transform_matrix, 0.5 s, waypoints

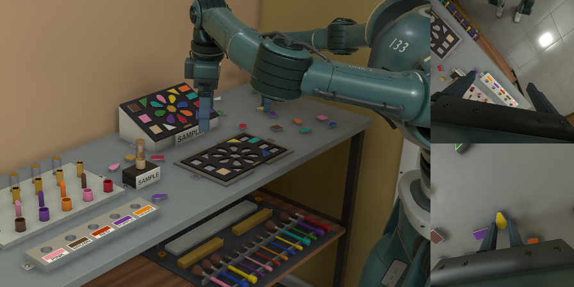R 338 -723 858, 1 1 -100, 23 -97 -1, 23. L 481 17 1125, 0 0 -100, 0 100 0, 110. Base. Camera 400 1348 1672, 4 -91 -42, -100 -6 3
right matrix: 0.973 0.232 0.014 0.338 0.232 -0.973 0.009 -0.723 0.016 -0.006 -1.000 0.858; gripper: 0.023
left matrix: -1.000 -0.001 0.000 0.481 -0.001 1.000 0.000 0.017 0.000 0.000 -1.000 1.125; gripper: 0.110
base: 0.000 0.000 0.000

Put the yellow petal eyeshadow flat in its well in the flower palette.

right matrix: 0.920 0.391 0.013 0.345 0.391 -0.920 0.009 -0.701 0.015 -0.004 -1.000 0.885; gripper: 0.020
